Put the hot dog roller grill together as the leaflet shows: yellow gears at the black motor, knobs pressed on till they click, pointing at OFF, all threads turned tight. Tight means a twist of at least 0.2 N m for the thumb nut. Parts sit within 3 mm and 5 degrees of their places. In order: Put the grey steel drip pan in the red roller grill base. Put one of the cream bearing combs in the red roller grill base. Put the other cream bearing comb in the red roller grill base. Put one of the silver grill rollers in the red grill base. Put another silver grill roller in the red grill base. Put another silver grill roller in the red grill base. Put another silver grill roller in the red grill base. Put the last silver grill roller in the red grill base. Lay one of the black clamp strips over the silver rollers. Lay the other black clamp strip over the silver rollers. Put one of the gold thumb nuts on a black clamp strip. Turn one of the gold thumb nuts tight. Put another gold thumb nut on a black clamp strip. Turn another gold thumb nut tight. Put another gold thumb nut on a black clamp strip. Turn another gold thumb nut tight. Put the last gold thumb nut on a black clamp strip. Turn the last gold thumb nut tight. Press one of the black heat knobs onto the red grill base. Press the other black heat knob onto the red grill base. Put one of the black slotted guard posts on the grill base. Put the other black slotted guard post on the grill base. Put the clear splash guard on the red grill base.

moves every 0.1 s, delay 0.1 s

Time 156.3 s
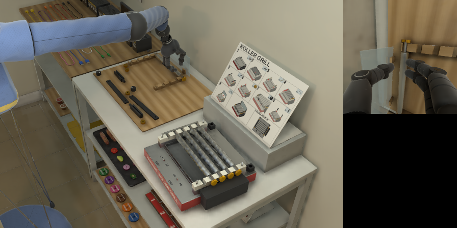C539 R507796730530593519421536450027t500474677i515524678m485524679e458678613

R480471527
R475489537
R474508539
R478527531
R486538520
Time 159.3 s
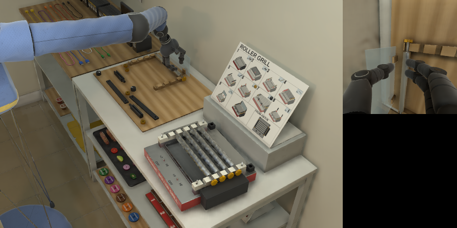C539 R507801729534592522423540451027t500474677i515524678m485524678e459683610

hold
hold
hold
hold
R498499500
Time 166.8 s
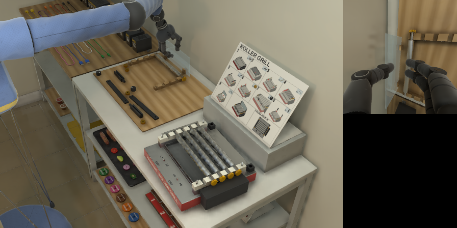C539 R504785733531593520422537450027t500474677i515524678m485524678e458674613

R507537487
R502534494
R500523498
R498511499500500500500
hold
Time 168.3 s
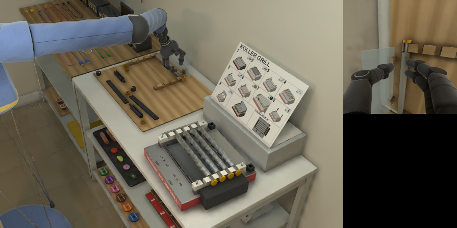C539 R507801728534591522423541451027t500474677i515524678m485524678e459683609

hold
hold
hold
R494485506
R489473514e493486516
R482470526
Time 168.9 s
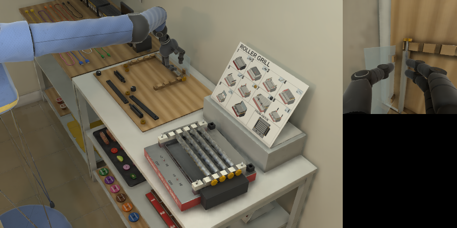C539 R506797730534591522423541451027t500474677i515524678m485524678e459682609

R477477535
R476491537
R479506532
R485524522500501499500
R490534513
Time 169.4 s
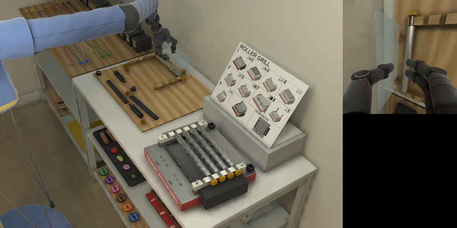C539 R495795748534591522423540451027t500474677i515524678m485524678e447681628

R495536505
R497532501
R498525499
R498518499
R499508499
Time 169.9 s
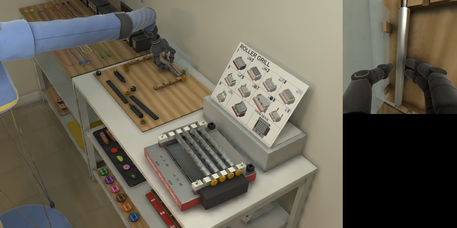C539 R494812750535591522423541451027t500474677i515524678m485524678e441692632

hold
hold
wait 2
Rt500505500i500496500m500496500
hold
Rt500505500m500496500
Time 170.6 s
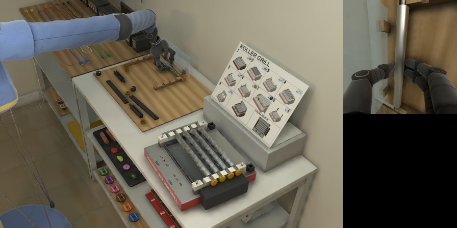C539 R494812750535591522423541451022t500477677i515521678m485521678e441693632

Rt500499499i500500501m500495500
Rt500509496i500495498m500494498
Rt500519492i500487495m500488495
Rt500527489i500482493m500482493
Rt500525489
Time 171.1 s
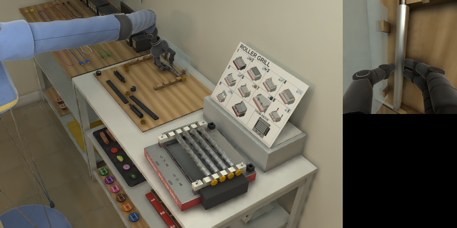C539 R494812750535591522423541451018t500479676i515519677m485519678e441693632

R498489499m500482493
R498473499
R498460498t500523490
R499456494
R500459481
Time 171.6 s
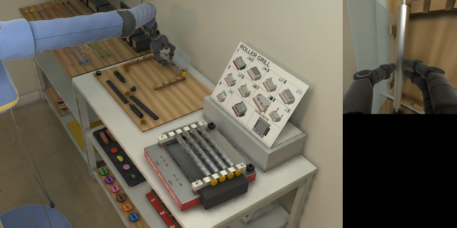C539 R494799748535591522423542452018t500479676i515520677m485519678e447684627

R501464464e529475466
R503470449e534477454
R504475442500501500500e533483447
R503480439500501500500e530485444
R503483439
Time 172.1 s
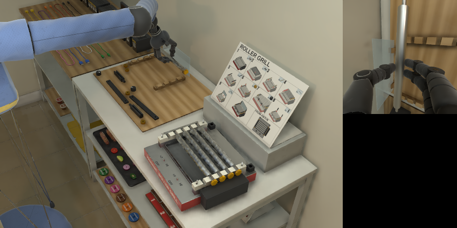C539 R496785722536590523423543453018t500479676i515520677m485519678e466671600

R503486439500501500500
R503488438
R503489437
R503490437499501500500
R504491436499501499500e511493442
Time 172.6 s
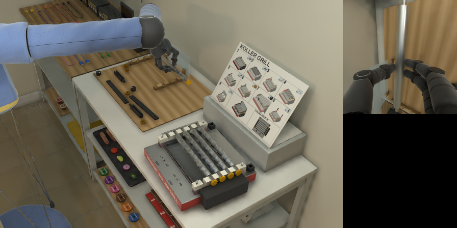C539 R498779688537590523423544454018t500479676i515520677m485519678e477667566

R503492436e508492441
R503493437e506495440
R503494437500501500500e503497438
R504494436
R503495436
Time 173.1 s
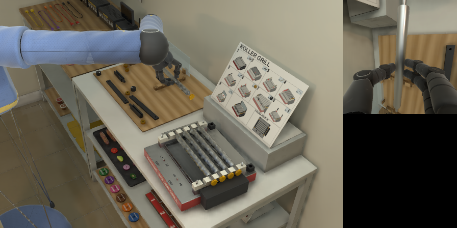C539 R501777653538589523423545455018t500479676i515520677m485519678e479663532

R503496437499501499500
R503496437500501499500e489499436
R503497437e486499434
R504497436500501500500e483502434
R504498437500501499500e479504435
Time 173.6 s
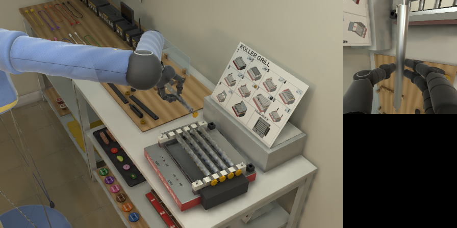C539 R504776618540589523423546456018t500479676i515520677m485519678e472663497

R503498437500501499500e474503436
R503499437
R503500437
R503501436500501499500
R503501437
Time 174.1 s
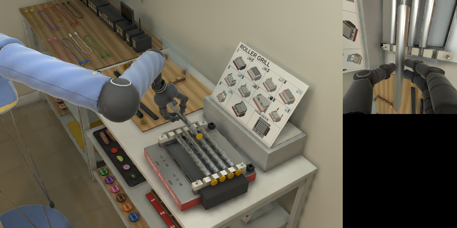C539 R506777584541588522423547457018t500479676i515520677m485519678e456665463

R503502437500501499500
R503504437i500482493m500481492
R503506439
R502508442500501499500
R502510451
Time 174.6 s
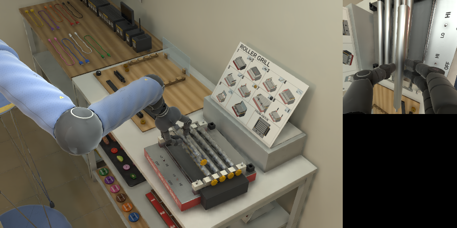C539 R509781550542588522422547458018t500479676i515520677m485519678e434667437

R501512465
R500510481
R499504493e493503495
hold
hold
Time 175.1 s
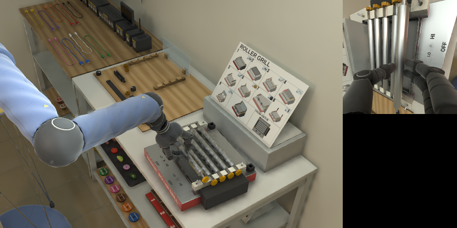C539 R510785540542588522422548459018t500479676i515520677m485519678e427668431

hold
hold
hold
hold
R499498501t500522491
R499498502
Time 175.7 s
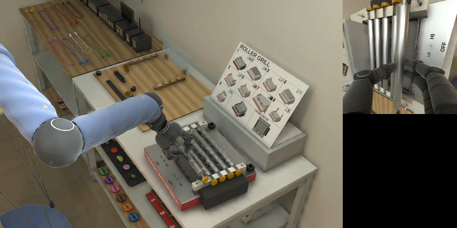C539 R509785540542588522422548459018t500479676i515520677m485519678e427668431

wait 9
R498497500
hold
hold
hold
hold
hold
hold
R499506500
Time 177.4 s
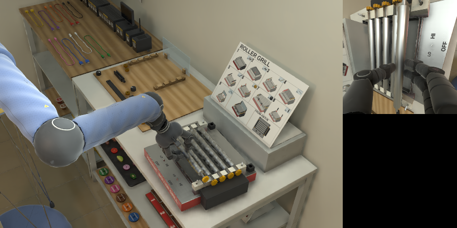C539 R509785541542588522422548459018t500479676i515519677m485519678e427668431

R500514500
R500515500
R499510500
R498508500
R498507500
